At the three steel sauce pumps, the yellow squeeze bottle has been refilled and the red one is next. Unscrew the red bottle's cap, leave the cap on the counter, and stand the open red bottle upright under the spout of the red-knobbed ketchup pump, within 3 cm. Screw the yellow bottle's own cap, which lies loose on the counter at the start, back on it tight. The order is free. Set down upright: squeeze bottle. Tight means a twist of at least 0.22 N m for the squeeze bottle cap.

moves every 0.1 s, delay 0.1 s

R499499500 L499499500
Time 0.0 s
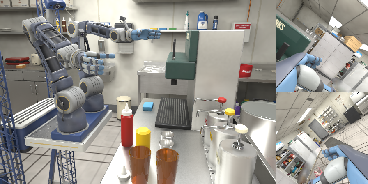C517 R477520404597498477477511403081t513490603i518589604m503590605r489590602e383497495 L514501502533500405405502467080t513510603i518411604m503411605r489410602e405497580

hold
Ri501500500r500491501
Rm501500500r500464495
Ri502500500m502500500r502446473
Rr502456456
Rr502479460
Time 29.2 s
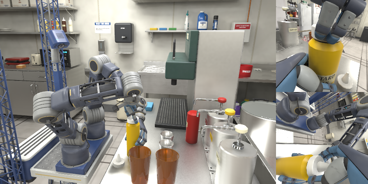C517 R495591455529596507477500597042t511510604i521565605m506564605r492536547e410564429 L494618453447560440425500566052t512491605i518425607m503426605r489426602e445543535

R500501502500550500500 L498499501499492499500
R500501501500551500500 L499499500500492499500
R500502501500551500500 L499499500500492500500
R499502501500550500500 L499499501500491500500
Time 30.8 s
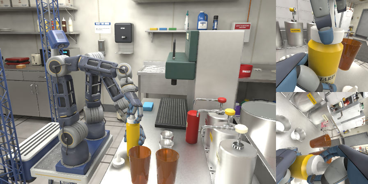C517 R495592454477596483560500420042t513510605i519565605m504563605r492537547e408539495 L494618453478559422404500527052t512491604i518425607m504426605r489426602e437541543

R499502500500547500500 L499499500500493500500
R499502501500543501500 L498499501500493500500
R499502501501537501500 L499499501500494500500
R499501501501532500500 L499499500501495500500
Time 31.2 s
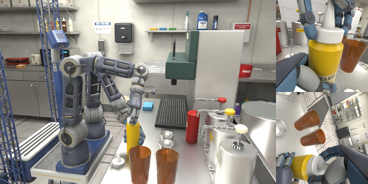C517 R495592454472596503490500401042t510510604i520565605m505564605r492537547e429540488 L494618453487559420401500516052t512491605i518425607m503426605r489426602e435540543

R498501501501526500500 L499499500500495499500
R498501501501520501500 L499499500500496499500
R499501501501514501500t512535490 L500499500500497499500
R499501501501510500500 Lt505468492
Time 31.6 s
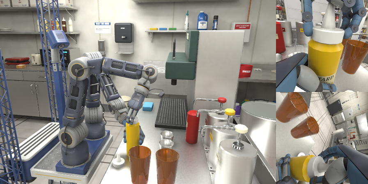C517 R495592454474596511458499409042t506510604i520564605m505564605r492537547e436542485 L494618453491560420401500511052t511491604i518425607m503427606r489426602e434540544

Rt514536490m499482494
hold
Rt515536490
hold
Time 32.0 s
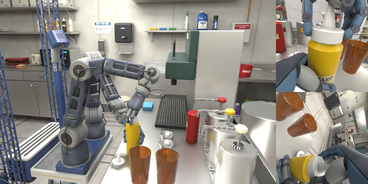C517 R495592454475596513454500411042t507510604i520564605m505564605r492537547e436542485 L494618453491560420401500511052t511491604i518425607m503427606r489426602e434540544

R499499500500500500500t516536489 Lt506467492
hold
hold
hold
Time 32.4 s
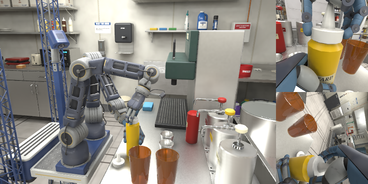C517 R495592454475596512455499410042t508510604i520564605m505564605r492537547e436542485 L494618453491560420401500511051t512491604i518425607m504427606r489426602e434540543

R499499500500500500500t516536489
hold
hold
Rt516537488 Lt506467492m499516497
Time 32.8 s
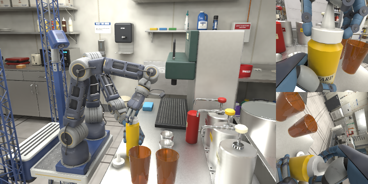C517 R495592454474596512457499410042t509510604i520565605m505564605r492537547e435541485 L494618453491559420401500512052t512491604i518425607m503427606r489426602e434540543

Rt513533492i497482496m499484495 Lt506470494i500507501m499514498r500505500
Rt508516498i498492499m500492498 Lt503486499i500503500m500506499r500502500
Rt500499500i500501500m500501500 Lt500501500i500499500m501500500r500499500
Rt500497500i500503500m500503500 Lt500502500i500498500m501497500r500497500
Rt500496500i500505500m500505500 Lt500503500i500496500m500495500r500495500
Rt503489499i500513500m500513500r500499503 Lt500512500i500494499m500491500r500492500
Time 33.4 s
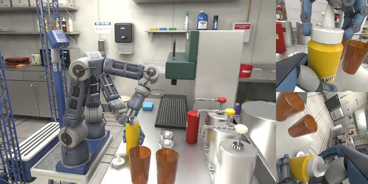C517 R495592454474596512456499410047t508507604i521567605m505567605r492537547e436541485 L494618453491559420401500511058t512495604i518422607m504426606r489424602e434540543

Rt504490499i500511500m500512500r500499504 Lt501511500i500491498m500494500r500495500
Rt503495500i500507500m500507500r500498504 Lt501509499i500491497
Rt502501501r500497506 Lt501497500i500496498m500500499
Rr500498506 Lt501485501i500505501m500504499
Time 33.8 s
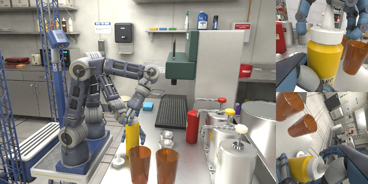C517 R495592454475596512456499410067t512498604i521578606m505578605r492535551e436542485 L495618453492559420401500510078t512506604i518412605m504419606r489419602e434540543

Rt501499500i499503500m500503500r500498506 Lt501476501i500512503m500506499
R499497501501501499500t500496500i499506500m500506500r500500505 L500498504t500484501i500509502m500503500r500499500
R498492502501502498500r500501501 L500496510t500503501i500499500m500495501r500495500
R494483503501500496500t500497500r500501499 L501492522t499516499i500493499m500488501r500494500
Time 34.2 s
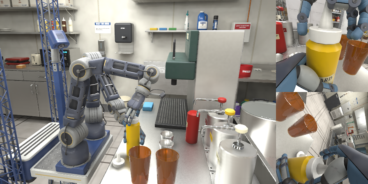C517 R495591454475596513455500411073t512497604i520582606m505582605r492533558e436541485 L495618454492560420400500510058t513492605i518419606m504423605r489418602e434540545

R490473503500497493500r500501498 L503488535t500518497i500492498m500488500r500494500
R487468503500495491500 L503486541r500495500
R486467503500495491500 L503486541
R488473502500496493500 L502489533
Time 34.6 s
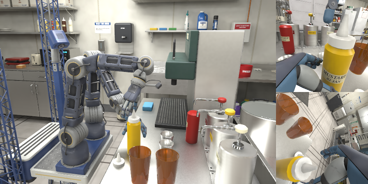C517 R491580456485598513459505409076t512495604i520584606m505583605r492534556e426540489 L496613468492559420400501510080t513510603i518413605m503411605r489410602e431539561

R492482501499498496500 L501493522
R495491501 L500496511
hold
Lt500499500
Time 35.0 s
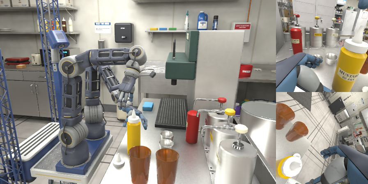C517 R489574456490599512462507408076t512495604i520584606m505583605r492534556e422539490 L497610476492559420400500510080t513511603i518413605m503410605r489409602e430540568

R499499500
hold
hold
hold
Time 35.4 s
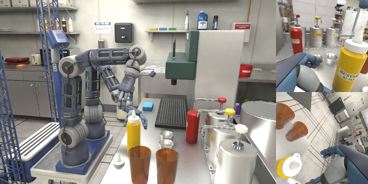C517 R489574456490599511462507408076t512495604i520584606m505583605r492534556e422539490 L497610476492559420400500510080t513510603i518413605m503410605r489409602e430540568

R499500500
hold
hold
hold
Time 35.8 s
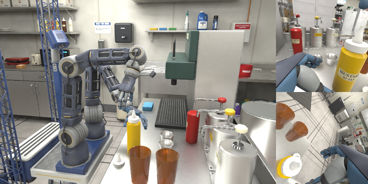C517 R489574456490599511462507408076t512495604i520584606m505583605r492534556e422539490 L497610476492559420400500510080t513510603i518412605m503410605r489409602e430540568

hold
hold
R499499500
hold
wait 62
done
